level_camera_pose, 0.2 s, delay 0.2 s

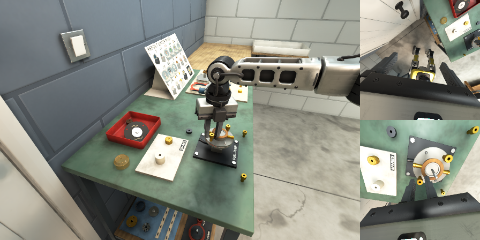R 105 357 419, 0 100 0, 99 0 11, 25. L -267 2 163, 0 100 0, 91 0 42, 110. Base. Head -25 36. Camera 460, 0 59 81, 100 0 0
R526589355500600500599500511025 L433501291500600500591500542110 B500500500 E500500

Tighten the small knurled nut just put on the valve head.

R526589355500600500547500589025
